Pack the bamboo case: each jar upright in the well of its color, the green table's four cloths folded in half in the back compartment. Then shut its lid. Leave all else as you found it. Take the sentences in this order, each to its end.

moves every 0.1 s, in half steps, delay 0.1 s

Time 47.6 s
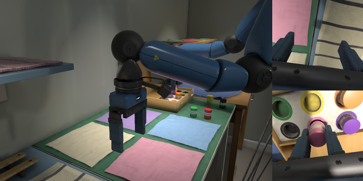C516 R560588560500600500449500414033e621517509 L498569369500600500448500414094e575528380

R501506502
R501508502
R501510502
R500510500
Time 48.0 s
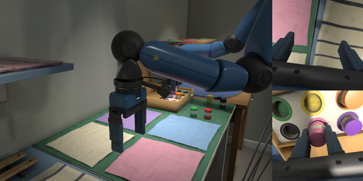C516 R560589560500600500449500414033e620517509 L498569369500600500448500414094e575528380

R500510500
R500510500
R500510500
R500510500
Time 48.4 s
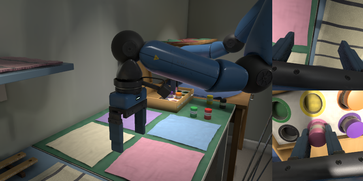C516 R560592561500600500449500414033e620516510 L498569369500600500448500414094e575528380

R500508500
R500506500
R500506500
hold
